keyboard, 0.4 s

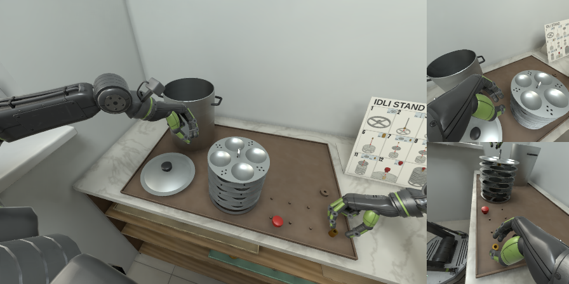R 362 523 206, -34 88 -34, -70 0 71, 24, tips 15 27 124, 23 66 125, 6 66 125, -10 40 66, -22 39 59. L -67 343 392, 45 87 -20, -40 0 -92, 12, tips 15 -33 125, 24 -60 125, 6 -60 125, -10 -40 66, -22 -39 59. Base. Camera 1441, 0 68 73, 100 0 0

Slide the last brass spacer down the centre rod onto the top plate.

R> f13 w2 x3 thumb 0 3 0 index 0 -3 0 middle 0 -3 0
